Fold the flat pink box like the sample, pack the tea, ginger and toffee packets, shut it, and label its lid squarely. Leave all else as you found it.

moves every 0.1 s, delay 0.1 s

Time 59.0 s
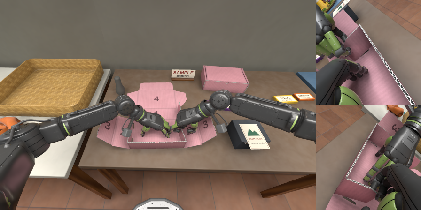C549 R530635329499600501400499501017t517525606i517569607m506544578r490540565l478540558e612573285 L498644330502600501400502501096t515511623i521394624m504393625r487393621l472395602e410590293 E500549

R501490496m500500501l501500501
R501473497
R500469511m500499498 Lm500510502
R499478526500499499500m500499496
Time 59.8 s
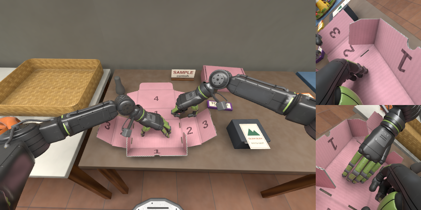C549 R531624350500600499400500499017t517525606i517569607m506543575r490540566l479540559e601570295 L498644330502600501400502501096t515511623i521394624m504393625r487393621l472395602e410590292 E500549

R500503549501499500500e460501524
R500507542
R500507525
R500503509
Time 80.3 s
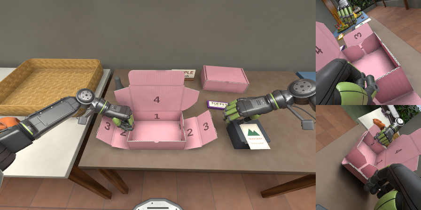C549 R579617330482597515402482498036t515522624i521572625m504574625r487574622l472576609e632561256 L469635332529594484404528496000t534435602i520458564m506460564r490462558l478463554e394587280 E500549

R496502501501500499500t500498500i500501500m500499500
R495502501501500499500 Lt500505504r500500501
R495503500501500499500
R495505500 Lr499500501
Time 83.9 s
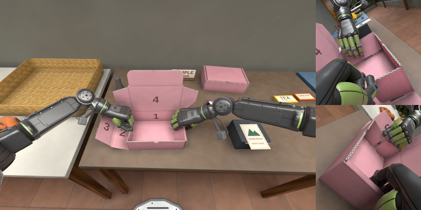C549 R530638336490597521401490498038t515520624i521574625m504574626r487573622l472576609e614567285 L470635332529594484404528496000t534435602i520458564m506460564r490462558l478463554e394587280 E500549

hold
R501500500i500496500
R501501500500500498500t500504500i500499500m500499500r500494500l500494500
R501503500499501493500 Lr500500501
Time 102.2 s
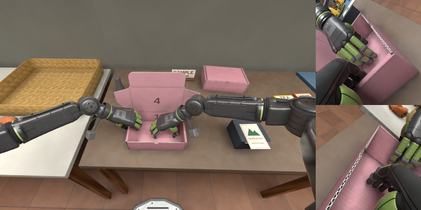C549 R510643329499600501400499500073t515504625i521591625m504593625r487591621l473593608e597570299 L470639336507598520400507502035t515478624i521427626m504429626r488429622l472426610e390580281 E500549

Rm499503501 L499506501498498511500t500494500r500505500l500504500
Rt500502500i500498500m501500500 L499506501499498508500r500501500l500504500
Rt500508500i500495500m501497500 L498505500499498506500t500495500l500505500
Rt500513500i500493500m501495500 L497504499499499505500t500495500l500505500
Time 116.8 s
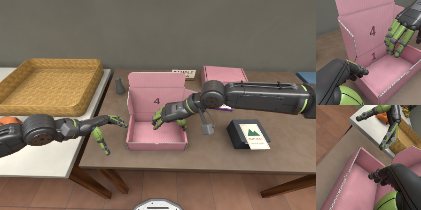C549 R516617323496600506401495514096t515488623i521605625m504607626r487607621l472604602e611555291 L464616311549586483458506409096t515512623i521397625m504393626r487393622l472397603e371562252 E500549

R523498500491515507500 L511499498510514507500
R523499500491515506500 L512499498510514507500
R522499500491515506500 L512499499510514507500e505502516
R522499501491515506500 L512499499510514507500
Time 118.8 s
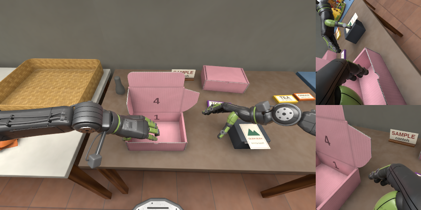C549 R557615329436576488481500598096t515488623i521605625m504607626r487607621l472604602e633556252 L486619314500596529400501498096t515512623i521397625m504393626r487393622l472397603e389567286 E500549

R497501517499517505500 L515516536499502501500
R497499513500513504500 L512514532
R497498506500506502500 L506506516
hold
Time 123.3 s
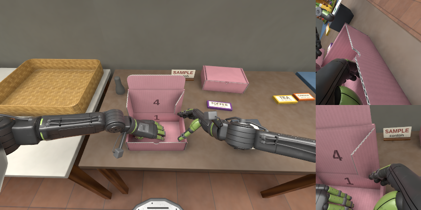C549 R523618328431572510515500599096t515488623i520602626m504607626r487607621l472604602e622576270 L491645327502596528400502500096t514515622i521393623m504394625r487393622l472397603e399579291 E500549

R483498520500508499500i502500500 Lt503492503i501512503
R489500519500506499500i502502500 Li501513504
R494501517500505500500i502504499 Lt503491503i501514504
R497500510i502505498 Li501515504
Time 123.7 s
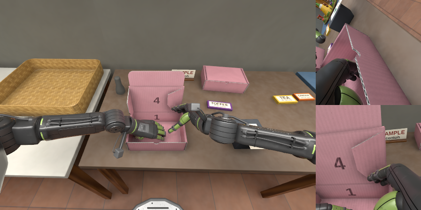C549 R518617336433572517526501597096t515488623i522601626m504605626r487607621l472604602e616580277 L492645327502596528400502501096t514514622i521394624m504393625r487393622l472397603e399579291 E500549

Ri501506498m501501499 Lt504491503
Ri500506498 Lt504490503
Rm501502499
R500500501i500507497
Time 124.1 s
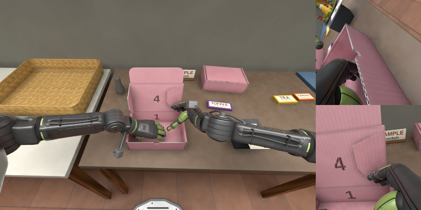C549 R517617337433572518526501597096t515488623i522602625m504606625r487607621l472604602e615581278 L492645327502596528400502501096t514514622i521395624m504393625r487393622l472397603e399579291 E500549

Ri500507497m500501500 Lt504490503
Ri500507497 Lt504489503
Ri500508497
Ri500509497m500500501
Ri500509496
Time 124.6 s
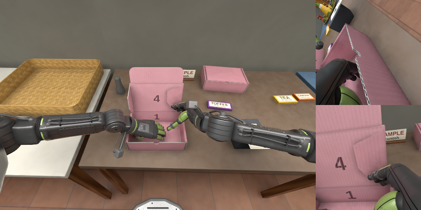C549 R517617337433572518526500597096t515488623i522603625m504607625r487607621l472604602e615581278 L492645327502596528400502501096t515514622i521395624m504393625r487393622l472397603e399579291 E500549

Ri500509496 Lt505488504i502514503
hold
Ri499508497
hold
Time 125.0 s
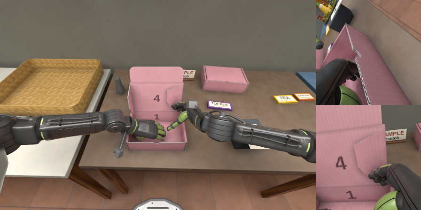C549 R517617337433572518526501597096t515488623i522605624m504606626r487607621l472604602e615581278 L492645327502596528400502501096t515513623i521395624m504393625r487393622l472397603e399579291 E500549

hold
hold
hold
Ri500505497
Ri500504498
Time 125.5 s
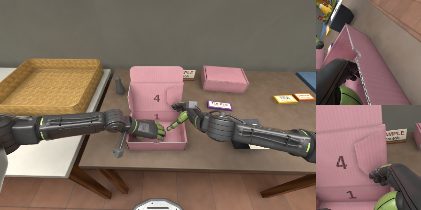C549 R517617337433572518526500597096t515488623i521606623m504606626r487607621l472604602e615581278 L492645327502596528400502501096t515512623i521396624m504393625r487393622l472397603e399579291 E500549

Ri500502499
Ri499498501 Lt505490503
Ri499496502
Ri499494502
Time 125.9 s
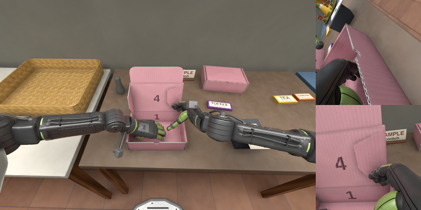C549 R518617337433572518526500597096t515488623i520603624m504606626r487607621l472604602e615581278 L492645327502596528400502501096t515512623i521396624m504393625r487393622l472397603e399579291 E500549

Ri500495502m500501499
Ri501500500
Ri501505499m499503499 Lt505491503
Ri501506498
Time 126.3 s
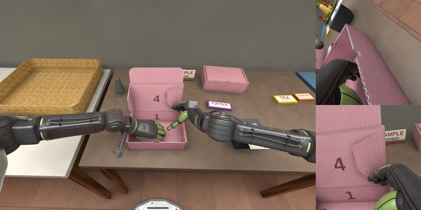C549 R518617337433572518526500597096t515488623i521601625m504604626r487607621l472604602e615581278 L492645327502596528400502501096t515511623i521396624m504393625r487393622l472397603e399579291 E500549

Ri500506499m499504499
Ri500505498 Lt504491503
Ri500505498 Lt504492502
Ri500506498
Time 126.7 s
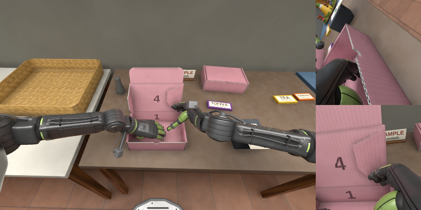C549 R518617337433572518526501597096t515488623i521603624m504606625r487607621l472604602e615581278 L492645327502596528400502501096t515511623i521396624m504393625r487393622l472397603e399579291 E500549

Rm500502500
hold
Ri500504498
Ri500503499 Lt506493502
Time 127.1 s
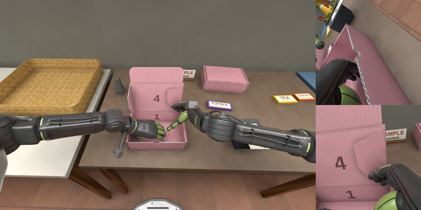C549 R518617337433572518526501597096t515488623i521604624m504607625r487607621l472604602e615581278 L492645327503596528400502501096t515511623i521396625m504393625r487393622l472397603e399579291 E500549

Ri500502499 Lt506495502
Ri500499500m500501500 Lt504495501
Lt503495501
Ri500498501 Lt505495501i501512503
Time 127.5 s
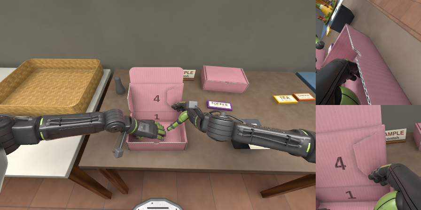C549 R518617337433572518526501597096t515488623i521603624m504606625r487607621l472604602e615581278 L492645327502596528400502501096t515513622i521397625m504393625r487393622l472397603e399579291 E500549

Ri500500501
Lt507495502
Ri500503499
Ri500504498 Lt505495502
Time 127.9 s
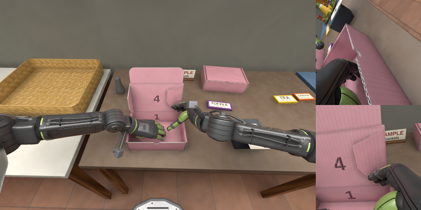C549 R518617337433572518526500597096t515488623i521602625m504606626r487607621l472604602e615581278 L492644327502596528400502501096t516513623i521397625m504393625r487393622l472397603e399579291 E500549

Ri500505498
Ri500505498m500503499
Ri500505498 Lt504494502
hold
Rt500504501i500500501m500499500r500497500l500498501
R504499493500498500500t500510501i500491501m500488500r500487500l500491505
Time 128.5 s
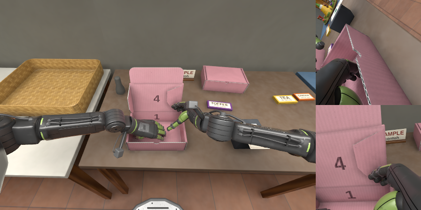C549 R518617337433572518526501597096t515488623i521604624m504607625r487607621l472604602e615581278 L492644327502596528400502501096t516513623i521397625m504393625r487393622l472397603e399579291 E500549

R509498482500495500500i500492501
R517499476500491500500t500507501i500496500m500495500r500495500l500494503 Lt504494502
R525501477500488500500m500499500r500497500l500497501 Lt503494502
R532501486500486500500t500510501i500496500m500497500
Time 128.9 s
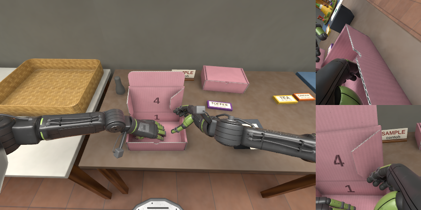C549 R523617329432572511517500599083t515498624i521596626m504597625r487596621l473595607e624575268 L492644327502596528400502501096t516513623i521397625m504393625r487393622l472397603e399579291 E500549

R537500496500486500500t500519501i500490501m500494500r500498500e522463473
R535497502500490498500t500499499i500500499m500499500e515468480 L495494495500499502500t503494502
R528495502500496494500t500494499i500502499m500499500 L494474488502499502500
R523495499500499490500m500501500 L496456485503500501500t501499500i501504501
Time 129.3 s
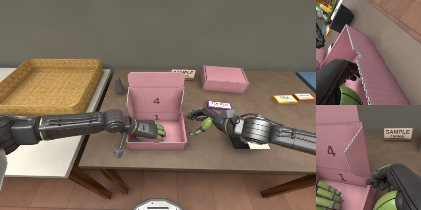C549 R538617327433574500500500600070t515507625i521591626m504593625r487594621l473591608e631562257 L491642325501596528400501500094t517508624i522406627m504393625r487393622l472397603e397577289 E500549

R521494498500500489500 L496450483503500501500t498504499i499490498
R521495498500500490500 L493452484503498500500t497505498i499487497
R522495500500500490500t500499500 L489455488501496500500
R521495503500500490500 L480460493498493499500
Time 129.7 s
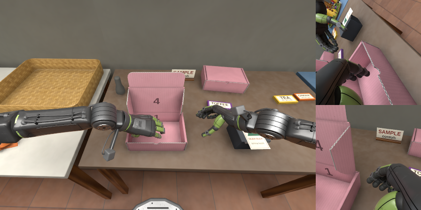C549 R549616326444583500500500600077t515501624i521593625m504593625r487594621l473591608e633558253 L489622319500595533400501498096t516511623i521397625m504393625r487393622l472397603e391569287 E500549

R519495506500499491500 L469466498496489497500
R517495508500499491500 L461470501494486496500i500499500
R516494510501500491500 L459472502493485496500
R514494514501500491500 L458472503493484496500e477480465
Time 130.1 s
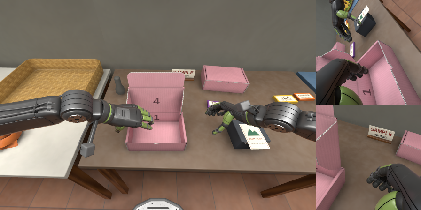C549 R558614329457590499499500600078t515501624i521593625m504593625r487594621l473591608e633556252 L475607318500596526402505481096t515512623i521395625m504393625r487393622l472397603e380560274 E500549

R512494519500499491500 L459472503493484496500e479480464
R510494523500499492500 L459472503493484496500
R510494524501499492500 L458472503493484497500
R509494525501499492500e494494519 L458472503493484497500
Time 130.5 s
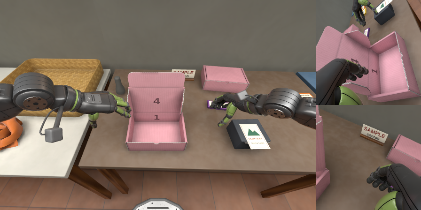C549 R564612338468595499499500600078t515501624i521593625m504593625r487594621l473591608e631556259 L457595319501599516410508457096t515512623i521396625m504393625r487393622l472397603e372553258 E500549

R509493526501500492500e492494521 L459472502493485496500
R509493526500500492500 L459472502494485496500
R508493526500499492500 L458472503494484497500
R508493527501499492500 L458472503493484497500
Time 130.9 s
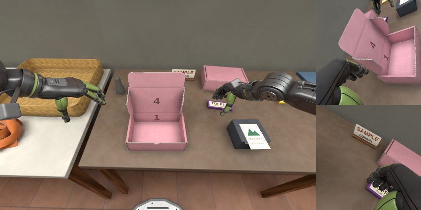C549 R568609350480598499498501600078t515501624i521593625m504593625r487594621l473591608e628554268 L439582320505600507423508436096t515512623i521396625m504393625r487393622l472397603e369551246 E500549

R509494527501500493500 L458472503493484496500
R509494526501500493500 L459472502493484496500
R509493526501499492500 L459472502493484497500
R509493527501499492500 L459472502493484497500
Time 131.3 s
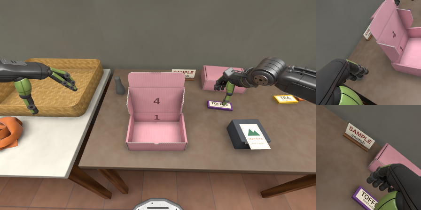C549 R573607362491600500497500600078t515501624i521593625m504593625r487594621l473591608e623553276 L421570320511599498441505419096t515512623i521396625m504393625r487393622l472397603e368550240 E500549

R508493527501499492500 L459472502494485496500
R506495518 L471480501496489497500
R503498506500500498500 L489491500
L500498499
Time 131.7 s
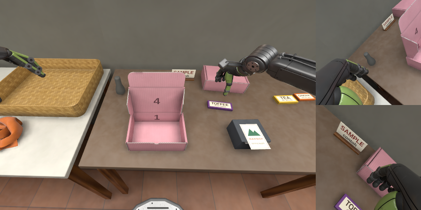C549 R576604371500600500496500600078t515501624i521593625m504593625r487594621l473591608e619552282 L407561321517598493458501409096t515512623i521396625m504393625r487393622l472397603e368549240 E500549

hold
hold
hold
hold
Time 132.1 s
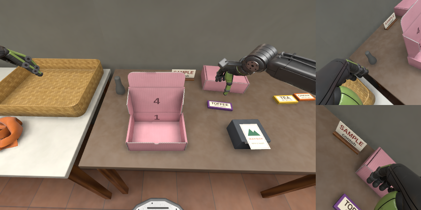C549 R576605371500600500496500600078t515501624i521593625m504593625r487594621l473591608e619552282 L407561321516598493458501409096t515512623i521396625m504393625r487393622l472397603e368549240 E500549

L502499499
L502499499
hold
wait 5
B500499500
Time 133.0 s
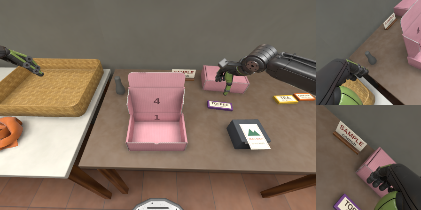C549 R576605371500600500496500600078t515501624i521593625m504593625r487594621l473591608e619552282 L407561321516598493457501409096t515512623i521396625m504393625r487393622l472397603e368549240 E500549

B501494500
B502485500
B503476500
B505468500
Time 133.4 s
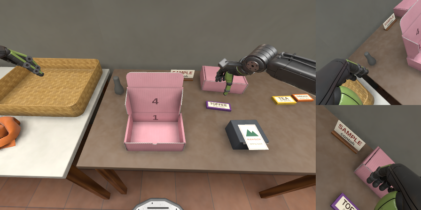C549 R577604371500600500496500600078t515501624i521593625m504593625r487594621l473591608e621552282 L408561321517598493458501409096t515512623i521396625m504393625r487393622l472397603e370549241 E500549

B506461500
B507454500
B507448501
B508443501
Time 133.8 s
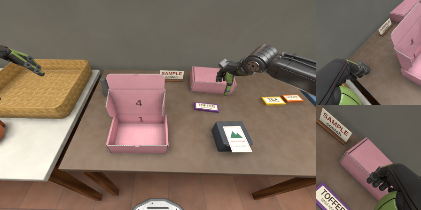C549 R577605371500600500496500600078t515501624i521593625m504593625r487594621l473591608e620552282 L408561321516598493457501410096t515512623i521396625m504393625r487393622l472397603e369549241 E500549

B509440500
B509437500
B509434500
B510433501
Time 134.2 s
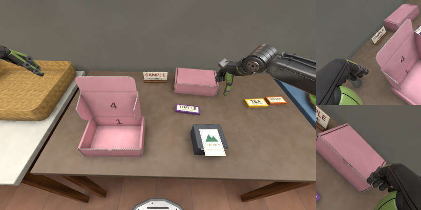C549 R576605371500600500496500600078t515501624i521593625m504593625r487594621l473591608e619552282 L407561321516598493457501410096t515512623i521396625m504393625r487393622l472397603e369549240 E500549

B510434500
B509436500
B508439500
B508442501
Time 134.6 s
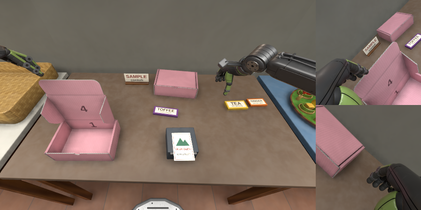C549 R576605371500600500496500600078t515501624i521593625m504593625r487594621l473591608e618552282 L407561321516598493457500409096t515512623i521396625m504393625r487393622l472397603e368549240 E500549

L499499498500500500500 B508447501
B507453500
B506460500
B505467500
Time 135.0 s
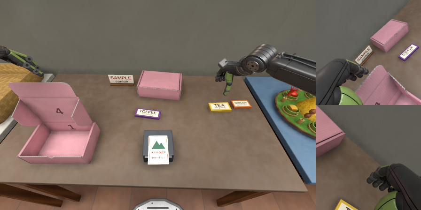C549 R576605371500600500496500600078t515501624i521593625m504593625r487594621l473591608e618552282 L407561321516598493457500409096t515512623i521396625m504393625r487393622l472397603e367549240 E500549

B504474500
B502482500
B501492500
hold
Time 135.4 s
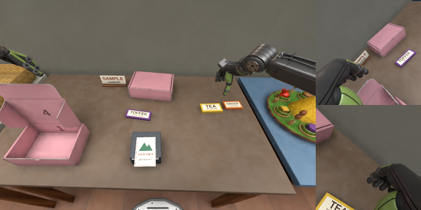C549 R575605371499600500496500600078t515501624i521593625m504593625r487594621l473591608e617552282 L407560321516599493457500409096t515512623i521396625m504393625r487393622l472397603e367549240 E500549

hold
hold
hold
hold
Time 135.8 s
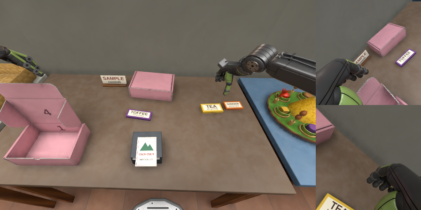C549 R576604371500600500496500600078t515501624i521593625m504593625r487594621l473591608e619552282 L407561321516598493458500409096t515512623i521396625m504393625r487393622l472397603e369549241 E500549

hold
hold
hold
R499515499
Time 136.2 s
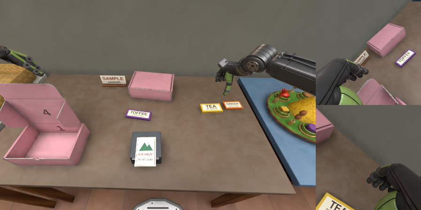C549 R576605371500600500496500600078t515501624i521593625m504593625r487594621l473591608e619552282 L407561321516598493457500410096t515512623i521396625m504393625r487393622l472397603e368549240 E500549

R499532499
R500540498
R500539499501501500500
R499539499
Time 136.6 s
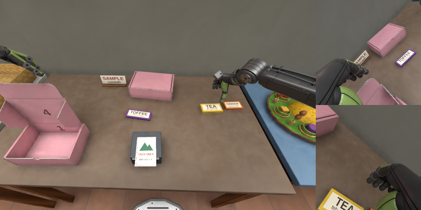C549 R576621371500600500496500600078t515501624i521593625m504593625r487594621l473591608e618558283 L407561321516598493457500409096t515512623i521396625m504393625r487393622l472397603e368549240 E500549

R499539498e494514505
R500538498
R500536499500501501500
R500529499
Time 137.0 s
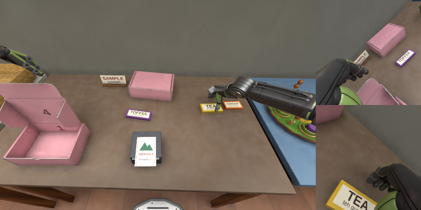C549 R575638371500600500497500600078t515501624i521593625m504593625r487594621l473591608e615565285 L407561321516598493457500409096t515512623i521396625m504393625r487393622l472397603e368549241 E500549

R500520499
R500509499
hold
hold
